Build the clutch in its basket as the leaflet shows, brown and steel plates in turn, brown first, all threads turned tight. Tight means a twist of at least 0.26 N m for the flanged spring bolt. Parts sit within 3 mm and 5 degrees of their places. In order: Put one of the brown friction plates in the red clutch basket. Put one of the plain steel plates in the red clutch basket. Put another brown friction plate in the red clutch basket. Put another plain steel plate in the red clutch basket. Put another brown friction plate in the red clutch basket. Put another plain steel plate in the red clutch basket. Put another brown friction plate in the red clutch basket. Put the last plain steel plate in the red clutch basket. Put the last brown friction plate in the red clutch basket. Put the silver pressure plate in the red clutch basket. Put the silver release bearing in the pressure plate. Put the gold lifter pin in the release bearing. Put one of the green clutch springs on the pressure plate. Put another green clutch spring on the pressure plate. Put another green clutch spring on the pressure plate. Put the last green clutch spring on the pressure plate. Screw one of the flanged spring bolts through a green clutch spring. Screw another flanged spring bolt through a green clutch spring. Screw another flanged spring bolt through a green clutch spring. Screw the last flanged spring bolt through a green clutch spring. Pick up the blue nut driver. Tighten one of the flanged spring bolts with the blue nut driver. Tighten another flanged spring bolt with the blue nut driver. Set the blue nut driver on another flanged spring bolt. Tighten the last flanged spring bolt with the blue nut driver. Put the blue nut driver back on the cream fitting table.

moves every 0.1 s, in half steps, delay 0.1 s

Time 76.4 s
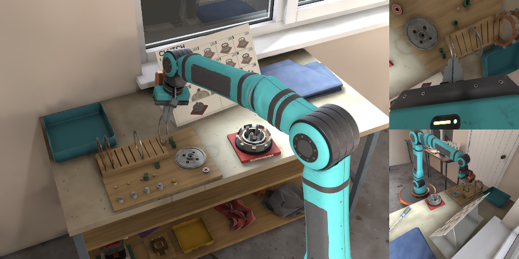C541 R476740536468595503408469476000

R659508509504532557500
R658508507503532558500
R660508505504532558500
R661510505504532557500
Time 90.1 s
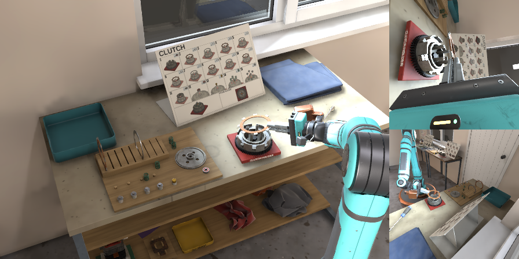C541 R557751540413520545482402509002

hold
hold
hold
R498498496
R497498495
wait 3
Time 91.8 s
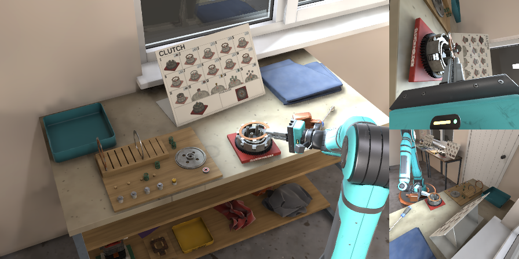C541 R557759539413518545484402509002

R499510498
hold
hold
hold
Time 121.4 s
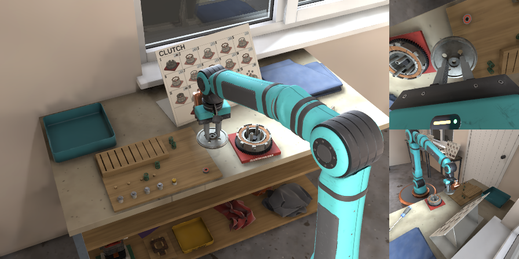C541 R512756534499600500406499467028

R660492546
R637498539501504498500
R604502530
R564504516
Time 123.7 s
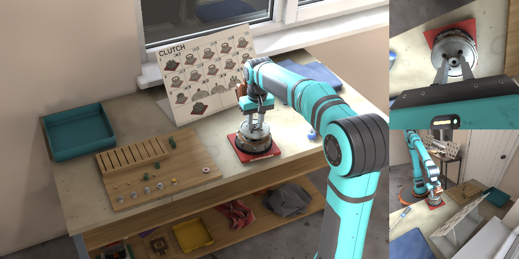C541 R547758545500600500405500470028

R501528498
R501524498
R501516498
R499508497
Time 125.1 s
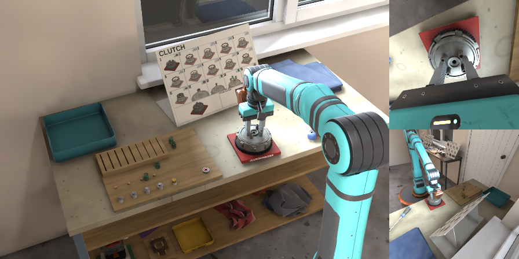C541 R547764545500600500404500471040

R492462491
R482452482
R455452463
R426462440500500500496
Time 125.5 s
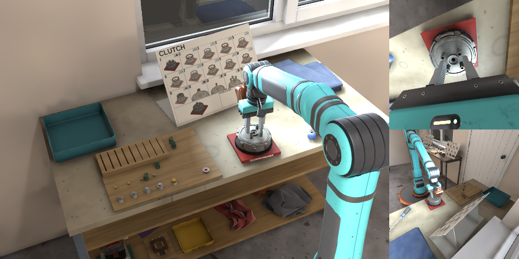C541 R545758543500600500404500471040

R395484418
R377506402
R368528397
R368546397
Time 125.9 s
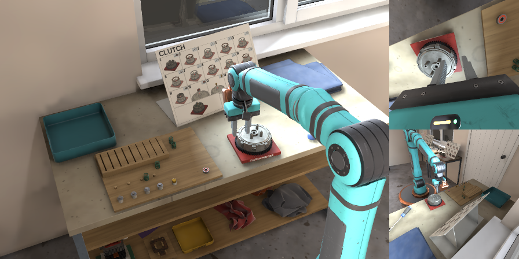C541 R531755532500600500404500471036

R377558404
R391562412
R418556433
R446544456
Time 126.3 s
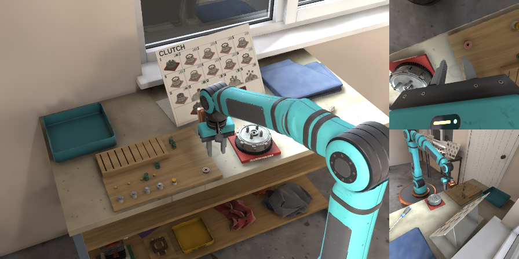C541 R510764516501600500404501471036

R473526477
hold
R497502495
hold
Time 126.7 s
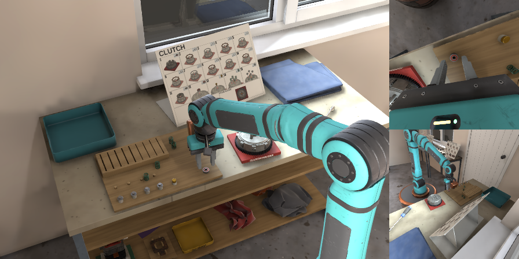C541 R503770511500600500404500471036

hold
hold
hold
R502498501
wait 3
R501504498
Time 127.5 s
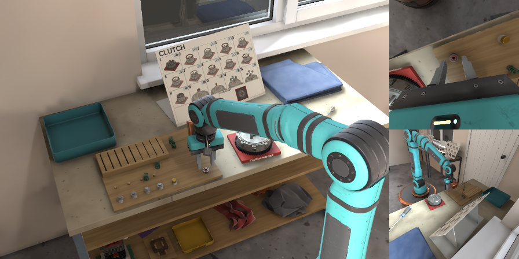C541 R503770511500600500404500471036

R501510498
R502520499
R502524499
R502522499
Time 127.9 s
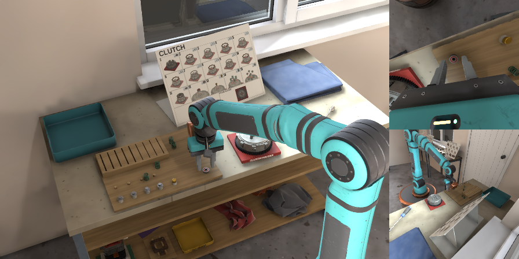C541 R503773511500600500404500471036

R500516500
R500508500
hold
hold
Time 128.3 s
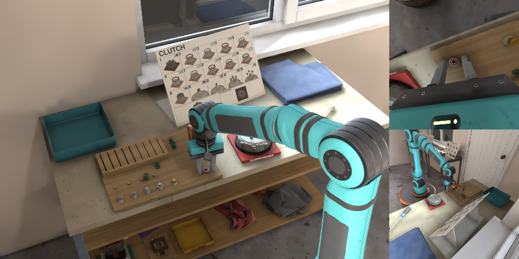C541 R503776511500600500404500471036

hold
R501498498500500500464
hold
hold
hold
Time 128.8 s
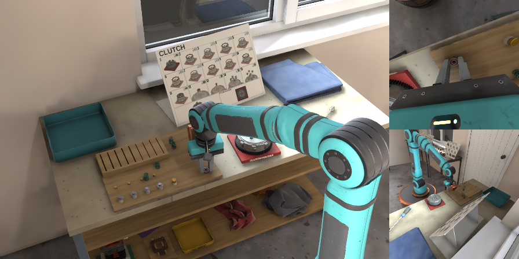C541 R503776511500600500404500471020

R501496498
R501488498
R502478499
R511456505
R523438515
R550426536
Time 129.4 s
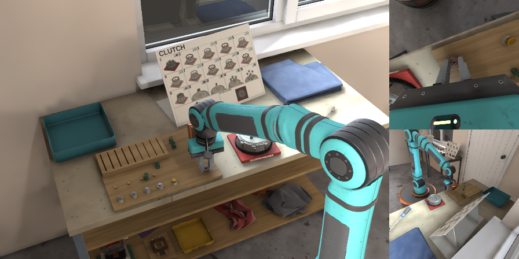C541 R503773511500600500404500471020

R579428557
R607434581
R625442592501498498500
R634454601
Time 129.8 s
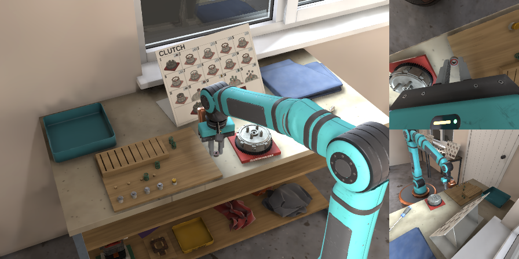C541 R514761520499600500404499471020

R636466602
R627484596
R610498583
R580510559
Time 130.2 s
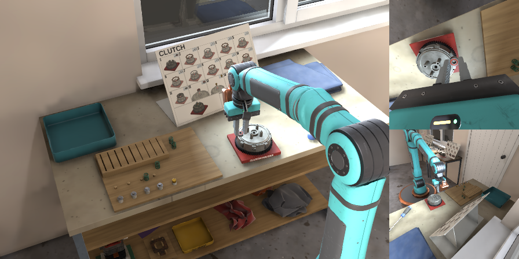C541 R536755537499600500405499470020

R550512535
R522510515
hold
hold
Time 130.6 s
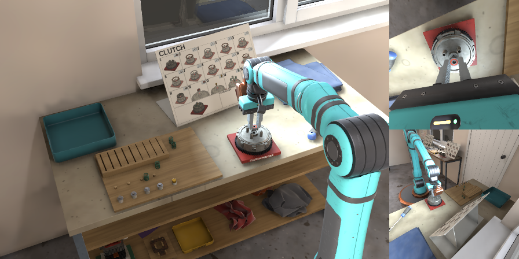C541 R546757545500600500405500470020

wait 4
R499496496
hold
hold
R499500497
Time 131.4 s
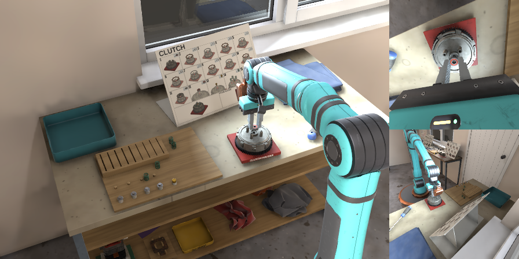C541 R547757545500600500405500470020

R499504497
R499510497
R499514497
R499516497
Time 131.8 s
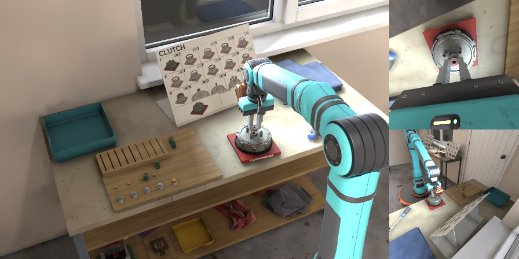C541 R546758545500600500405500470020

R499516497
R501512498
R501508498
R501506498
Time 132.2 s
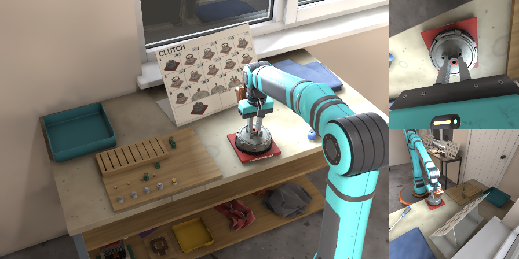C541 R546761545500600500405500470020

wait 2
R501500498
R501496498
R501486498
R501476498
R501472496
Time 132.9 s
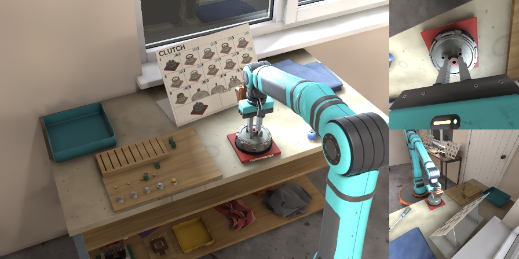C541 R546760545500600500405500470020

R501476498
hold
hold
hold
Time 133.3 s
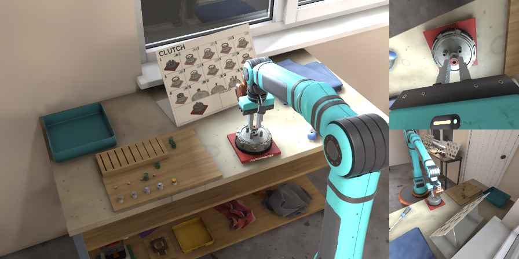C541 R546757545500600500405500470020

hold
R499498496
R499502496
R499506497
R501508498
R501510498
